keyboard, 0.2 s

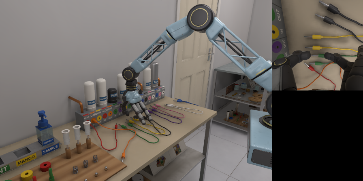R -28 569 1155, 0 100 0, 75 0 -67, 40, tips 0 -33 158, 30 125 157, 0 30 160, -30 124 157. Base. Camera 1415, 0 33 95, 100 0 0

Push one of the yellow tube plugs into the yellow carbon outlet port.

> a1 f10 w3 q2 x1
